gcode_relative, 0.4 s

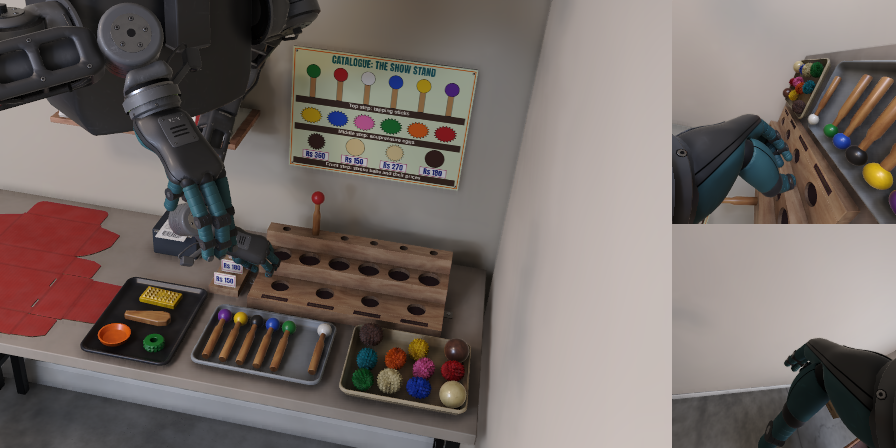R 422 -201 668, 0 0 -100, 100 0 0, 96, tips 15 -12 123, 21 106 124, 4 106 125, -13 107 122. L -36 266 137, -18 53 -83, -85 -50 -13, 18, tips 15 -30 124, 24 -64 125, 6 -63 125, -10 -40 66. Base. Camera 1091 -641 1170, -60 60 -53, 68 73 7

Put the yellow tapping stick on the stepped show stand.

T2 G91 G1 X6.6 Y-45.0 Z-18.6 A-14.1 B-9.4 C1.3 S18.5
